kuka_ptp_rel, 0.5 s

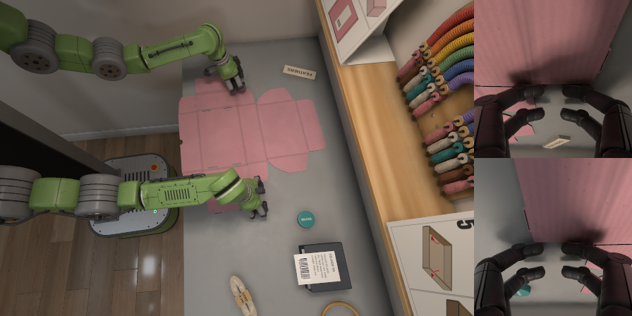R joints 4 12 37 48 28 -90 -67, 670 -231 6, 38 0 -93, 0 100 0, 22, tips 18 -19 131, 18 19 131, -18 19 130, -18 -19 130. L joints 5 13 36 49 29 -90 -69, 670 244 6, 38 0 -93, 0 100 0, 22, tips 18 19 131, 18 -19 130, -18 -19 131, -18 18 131. Torso joints 656. Base. Camera 595 -368 799, 3 35 -94, 99 -14 -2

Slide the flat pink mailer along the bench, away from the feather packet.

R: PTP_REL {A1 0.14, A2 -3.02, A3 4.79, A4 2.63, A5 3.57, A6 -8.73, A7 3.67}
R: GRIP(28.0)
R: SET_thumb({thumb_x 0.0, thumb_y -2.6, thumb_z 0.3})
R: SET_index({index_x 0.0, index_y 3.1, index_z 0.2})
L: PTP_REL {A1 -0.62, A2 -5.76, A3 5.93, A4 5.05, A5 2.28, A6 -6.46, A7 2.39}
L: GRIP(52.7)
L: SET_thumb({thumb_x 0.0, thumb_y 16.7, thumb_z 0.0})
L: SET_index({index_x 0.0, index_y -16.7, index_z -0.6})
L: SET_middle({middle_x 0.0, middle_y -11.4, middle_z -0.1})
L: SET_ring({ring_x 0.0, ring_y 12.7, ring_z -0.1})
SET_torso({t1 -1.3})
